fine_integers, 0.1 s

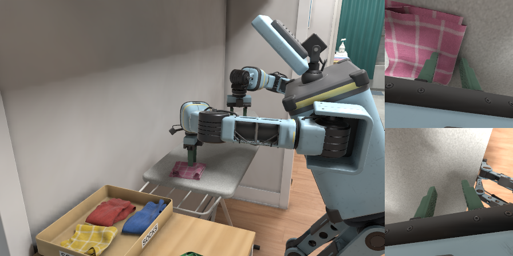R 401 -270 1012, 0 0 -100, -97 -26 0, 47. L 545 7 901, 0 6 -100, 4 -100 -6, 41. Base. Camera 179 1155 1466, 29 -90 -33, -95 -30 -1
40116,-27039,101164,-24926,19107,66,4737,54505,741,90123,-30814,-641,-50,4095,0,0,0

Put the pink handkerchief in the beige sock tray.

40116,-27033,101158,-24927,19108,68,4737,54570,742,89923,-30815,-643,-51,4095,1,11,-1
